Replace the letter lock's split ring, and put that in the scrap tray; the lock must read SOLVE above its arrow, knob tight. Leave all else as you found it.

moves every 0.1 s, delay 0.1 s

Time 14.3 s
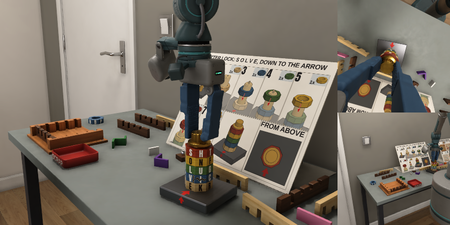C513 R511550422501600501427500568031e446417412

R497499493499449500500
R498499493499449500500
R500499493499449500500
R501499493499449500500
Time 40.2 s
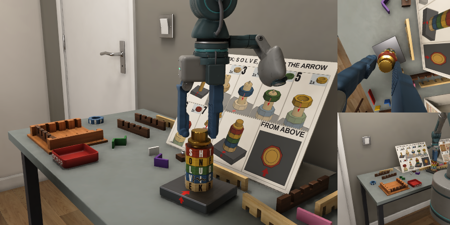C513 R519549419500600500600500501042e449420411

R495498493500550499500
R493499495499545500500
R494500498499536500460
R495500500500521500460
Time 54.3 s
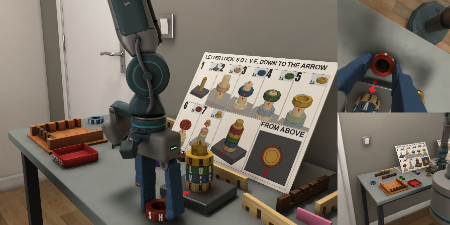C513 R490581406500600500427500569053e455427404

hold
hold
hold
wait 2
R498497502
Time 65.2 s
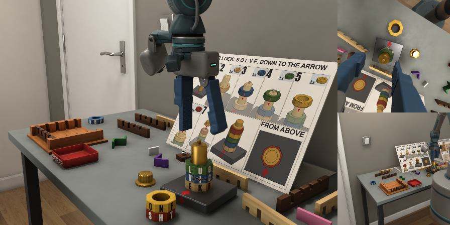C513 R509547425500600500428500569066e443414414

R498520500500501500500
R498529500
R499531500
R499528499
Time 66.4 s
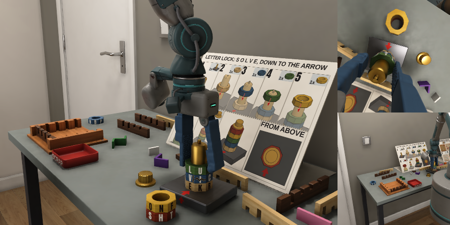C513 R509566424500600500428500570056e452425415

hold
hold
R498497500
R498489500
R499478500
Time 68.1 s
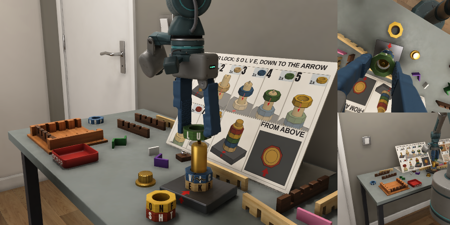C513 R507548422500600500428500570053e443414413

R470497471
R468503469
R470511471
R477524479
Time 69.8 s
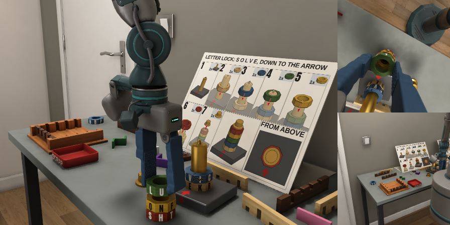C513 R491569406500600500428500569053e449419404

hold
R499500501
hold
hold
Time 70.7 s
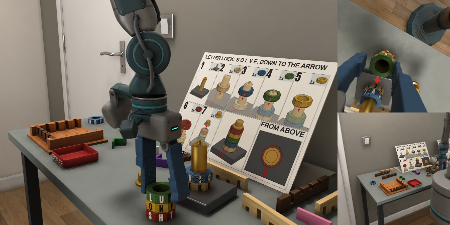C513 R491572405500600500428500569064e450421404

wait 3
R498498502
R498495502
R498486502
R498477501
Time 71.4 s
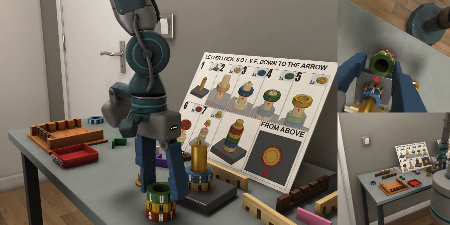C513 R490571406500600500428500569064e450420404

R498468500
R500461500
R504457504
R509458510
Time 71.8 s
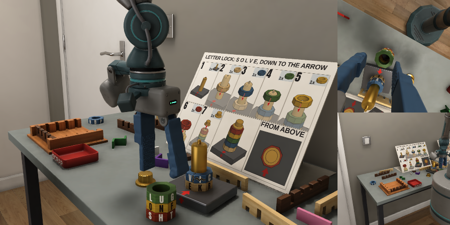C513 R490558406500600500428500569064e441412404

R518470520
R527484528500501501505
R531495532
R530499531
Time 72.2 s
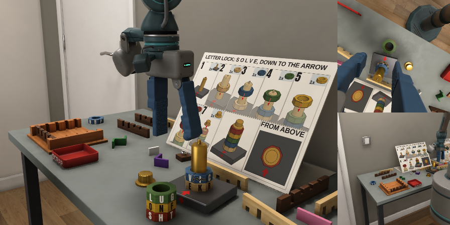C513 R498546414500600500428500569066e437408408

R521503524500500499497
R513505515
hold
R501500501
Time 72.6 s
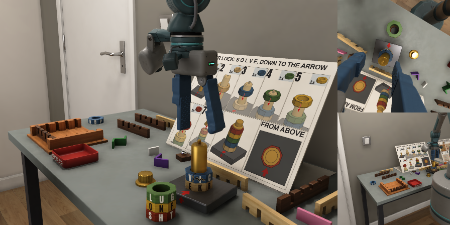C513 R508547424500600500428500570066e443414413

hold
hold
hold
hold
R499508500
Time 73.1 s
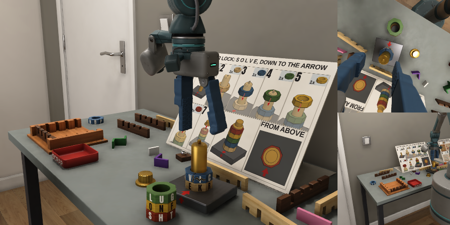C513 R509547425500600500428500570066e443414414

R498518500500499500500
R499525500
R499527500
R499529500
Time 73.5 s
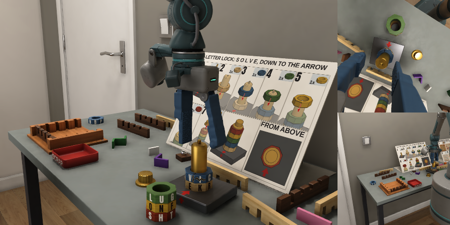C513 R509556425500600500428500569066e447418414

R499529500
R499525500
R499519499500500500494
R500512498
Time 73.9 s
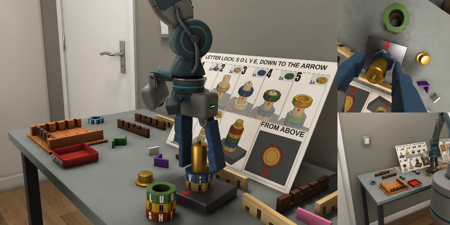C513 R509568425500600500428500569066e453425415

R501506498
R500501499500500499504
hold
hold
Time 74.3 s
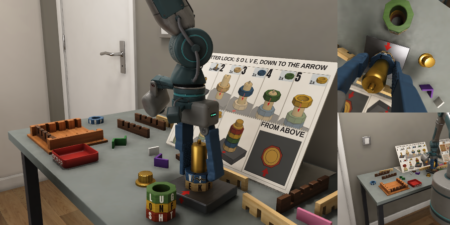C513 R509571424500600500428500569060e455428415

R499499500500500500484
hold
hold
hold
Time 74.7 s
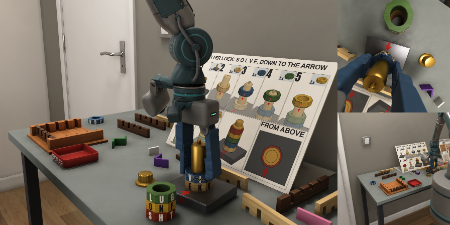C513 R509570424500600500428500569053e455428415

R498498500
R498491500
R499481500
R499472500
R498467500
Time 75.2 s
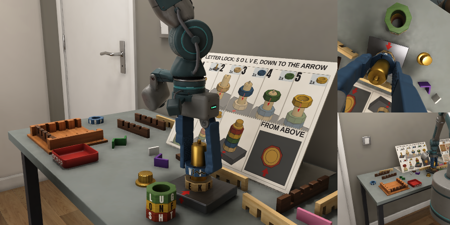C513 R509565424500600500428500569053e453426415

R498466500
R499468500
R499474500
R499481500
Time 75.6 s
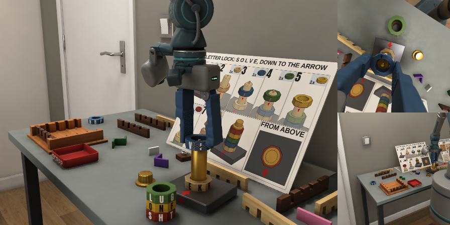C513 R509552424500600500428500569053e446417414

R500490500
R500496500
hold
hold
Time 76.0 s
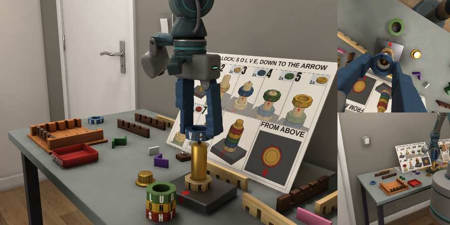C513 R509548424500600500428500569053e444415413

R491493504500497500500
R482488510500494500500
R470492518500492500500
R460501524500492500500
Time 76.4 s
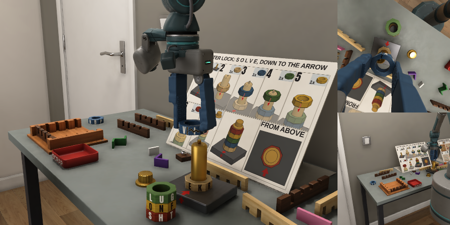C513 R505546427500600500424500565053e441412414

R457507526500492500500
R456508526501491501500
R456509525501491501500
R456508525501491500500
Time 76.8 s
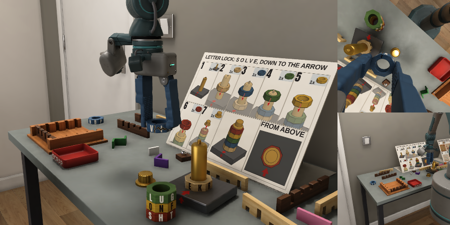C513 R486549438500600500416500554053e434407421

R455508526500492501500
R456508526500492501500
R456508526501491501500
R456508525501491501500
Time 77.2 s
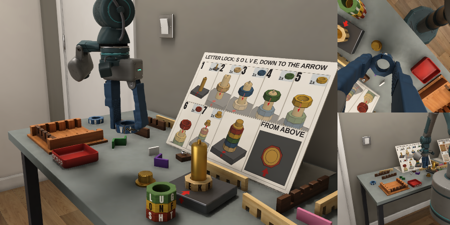C513 R467553450500600499410500543053e428405429

R456508525501492501500
R456508525501492500500
R456509525501491500500
R456509525501491501500
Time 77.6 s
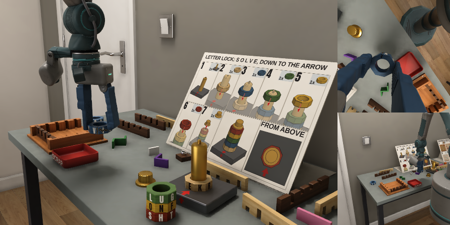C513 R449557461501600500405501531053e421404438

R457510525501492501500
R460511523501492501500
R471513516500493501500
R483513509500495501500
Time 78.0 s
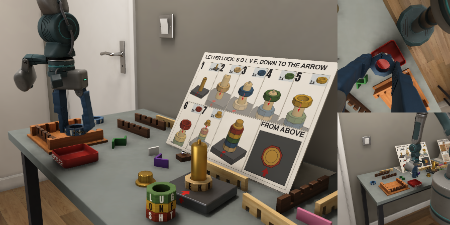C513 R431562472500600500402500518053e414406450

R493508504
R498502501501499500500
R499499499
hold
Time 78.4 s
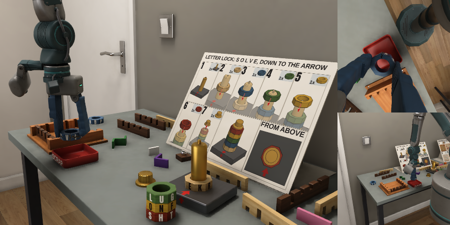C513 R429566474500600500401500515053e414409454

hold
hold
hold
R500499499
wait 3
R499504495
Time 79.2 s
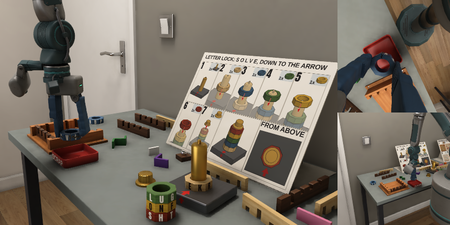C513 R429566474500600500401500515053e414409454

R499510491500501500500
R500516493
R500519496
R499520499
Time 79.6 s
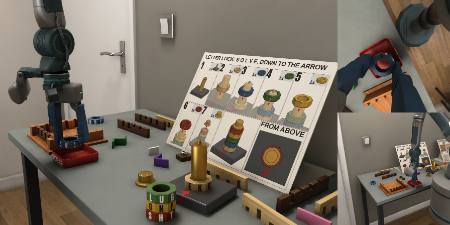C513 R429571471500600500401500516053e417412456

R499518499
R499514499
R499510499
R499504499
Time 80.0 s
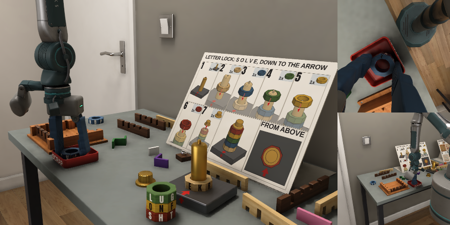C513 R429579471500600500401500516053e421420462

hold
hold
R500500499500500500514
R500500499500500500504
hold
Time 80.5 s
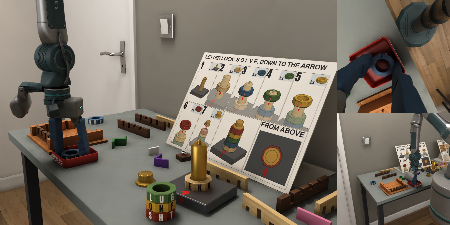C513 R429579471500600500401500516053e422420462

hold
hold
hold
hold
R499499499
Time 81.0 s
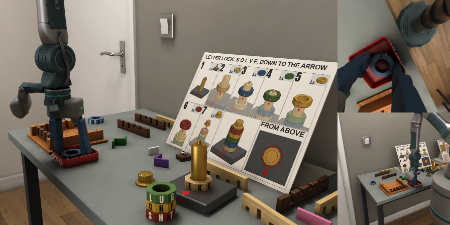C513 R429580471500600500401500516057e422421462

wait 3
R499497499
R499494499
R499487499
R499478500500498499500
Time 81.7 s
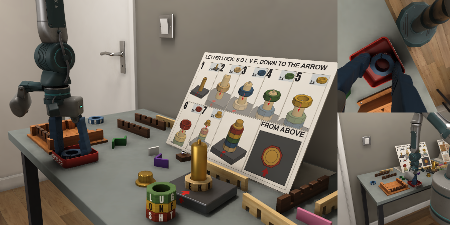C513 R429578471500600500401500516057e421420462

R499468504500488499500
R500463511500478500504
R501470526500472500500
R502482540500470500500
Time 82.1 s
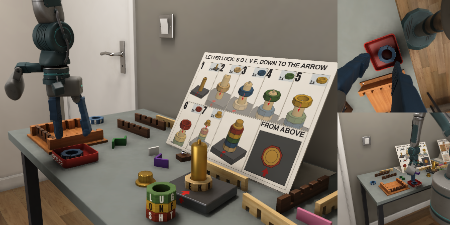C513 R429565475500600500400500493060e414410455

R502493549500471500500
R502498551500473501500
R503499551500473500500
R503498551500473500500
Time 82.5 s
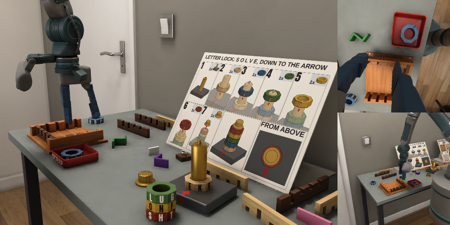C513 R430562496500600500412500452061e409411460

R502498551501473500504
R502499551501473500500
R503499551501473500500
R503499552501474500500
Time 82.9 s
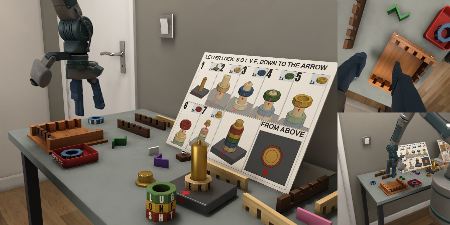C513 R432562519500600499439499421065e407418470

R502498552501474500500
R502499551501473500500
R503499550501473499500
R502500548501474499500
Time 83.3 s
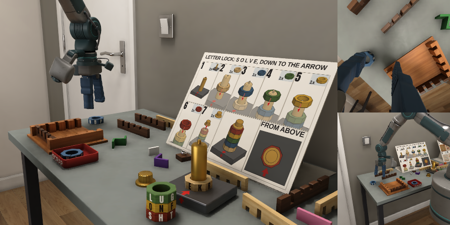C513 R433562542499600499476499403065e406429479

R501503537501479500500
R501505523501485500500
R501503510
R500499502501498499500
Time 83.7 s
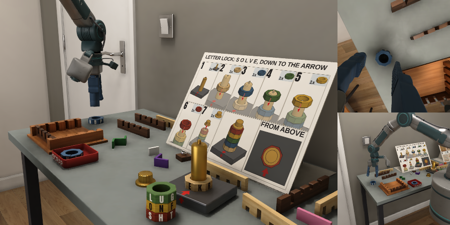C513 R434564557499600499504499400065e406440486

hold
R499499498501500500500
hold
hold
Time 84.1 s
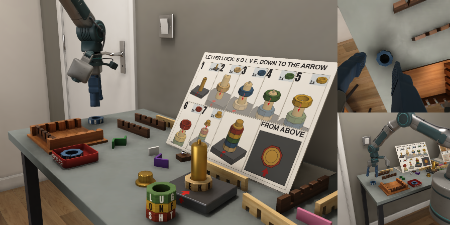C513 R434564556500600500505500400065e406441487

R498506499
R497515499500499500500
R496524499500498500500
R496527499
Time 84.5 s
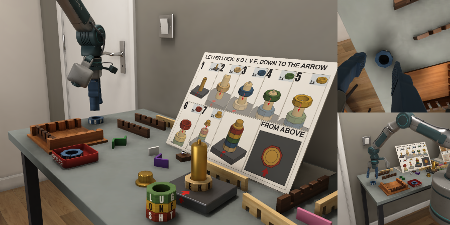C513 R434569557500600500506500400065e406443488

R497525499
R499518500501500500495
R499510500
R499505501
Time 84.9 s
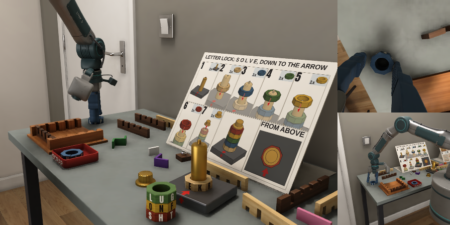C513 R433579557500600500507500400061e407450491

R499501501500500499500
hold
hold
R500498499500500500484
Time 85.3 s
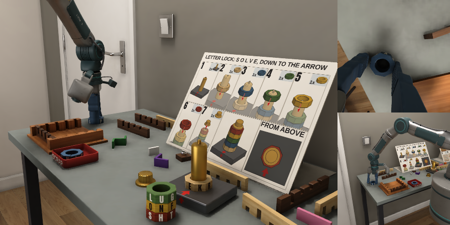C513 R433580557500600500507500400060e407452491

hold
hold
hold
R499497499
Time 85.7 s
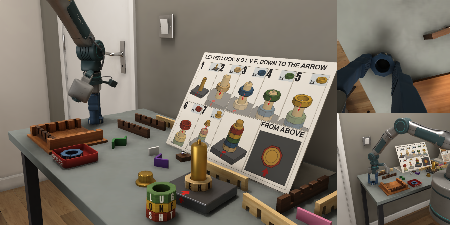C513 R433580557500600500507500400053e407452491

R499490499
R499482499
R499479499
R499482498
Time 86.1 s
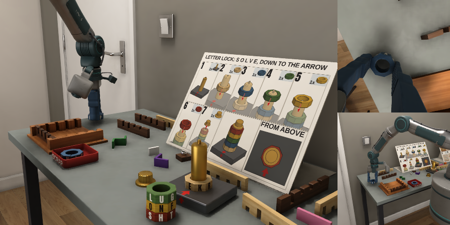C513 R433576558500600500507500400053e406449490

R499489498
hold
hold
R500485500500505500500
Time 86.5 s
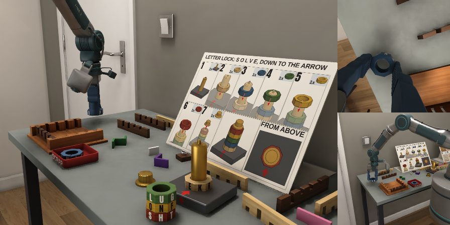C513 R433572557500600500507500400053e406446489

R500470499500510500500
R500456498500515500500
R501451495500519500500
R507453485500523500500
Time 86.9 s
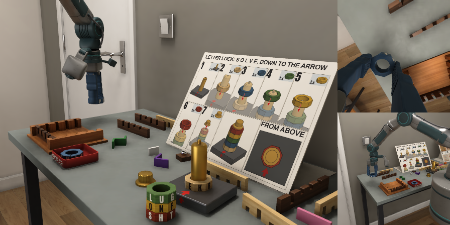C513 R433559557500600500489500401053e405439486

R514461473500525500500
R521477462500524500500
R525491455500522500500
R526498452499521500500
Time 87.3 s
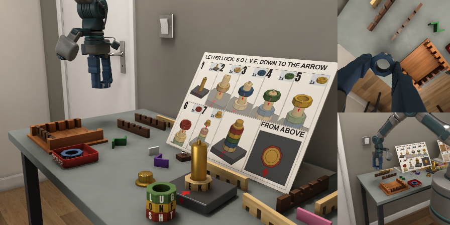C513 R440546545500600501455501411053e406425476

R526498452499521500500
R526498452499520500500
R527499452500520500500
R527499453500520500500
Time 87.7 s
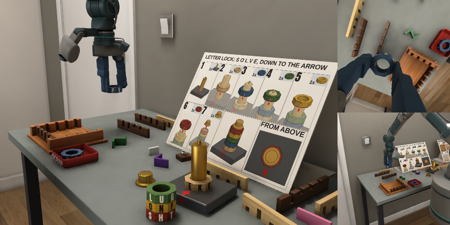C513 R452546524500600500429500429053e412418466

R526498453499520500500
R526498452499520500500
R526498452500520499500
R526498452500521499500
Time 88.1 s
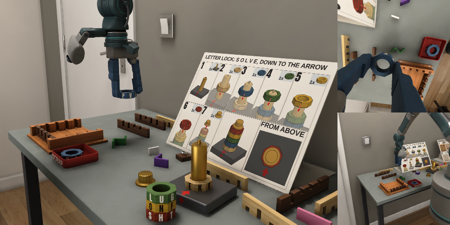C513 R464546504499600500411500454053e419413456

R526499452499521500500
R527499453499520500500
R527499453499520500500
R527498453499520499500
